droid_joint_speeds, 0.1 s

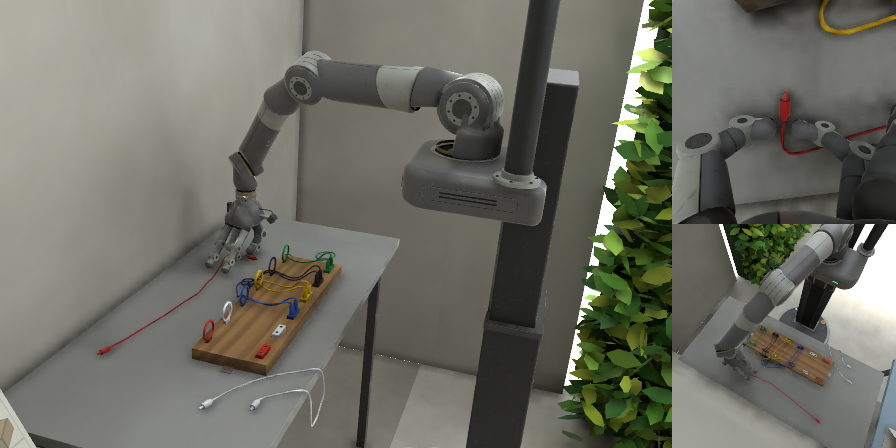R joints 9 84 -20 62 20 46 -124, 671 -225 6, -1 0 -100, 26 97 0, 17, tips 0 -22 158, 30 125 157, 0 19 160, -30 122 159. Torso joints 976. Base. Camera -93 1482 851, 26 -89 -37, -95 -30 6

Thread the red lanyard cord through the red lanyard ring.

[0.02, 0.08, 0.00, -0.11, -0.02, 0.03, 0.02, 0.94, 0.000, 0.000, 0.000, 0.000, 0.000, 0.000, 0.000, -0.016, 0.000, 0.000, 0.000, 0.000, 0.000, 0.000, 0.000, 0.00]
